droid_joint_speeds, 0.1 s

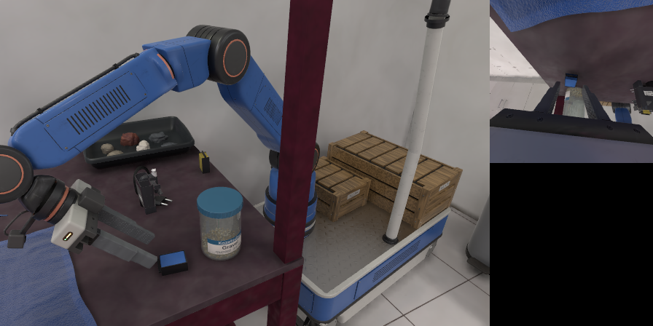R joints -14 39 68 26 111 -145, 937 210 58, -66 25 -70, -35 -94 -1, 56. Camera 1099 723 528, -53 -69 -49, -80 60 1

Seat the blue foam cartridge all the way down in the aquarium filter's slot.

[-0.03, -0.05, 0.25, -0.01, -0.19, -0.06, 0.63]
